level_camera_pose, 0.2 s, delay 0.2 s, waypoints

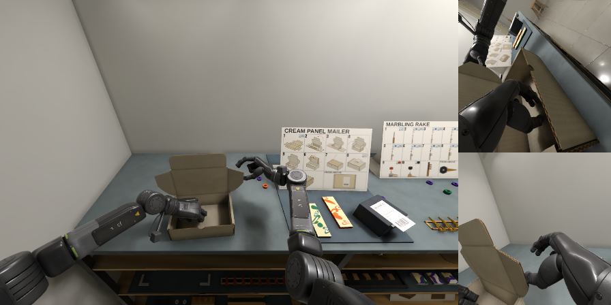R 49 487 558, -89 46 5, -14 -38 92, 43, tips 14 18 124, 24 76 125, 6 77 125, -10 41 66, -22 39 59. L -139 631 430, 2 94 35, -99 5 -9, 25, tips 15 -27 124, 24 -67 125, 6 -66 125, -10 -40 66, -22 -39 60. Base. Head 0 35. Camera 651, 0 57 82, 100 0 0
R512622390411546505486462592043t500500500i500500500m500500500r500500500l500500500 L465658358502594535401505491025t500500500i500500500m500500500r500500500l500500500 B500500500 E500500

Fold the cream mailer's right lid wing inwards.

R507619380411546505487464593044t501500500r500500499l500499500 L465660357500594534400503491033i503485502m500501499r500499499l500499499
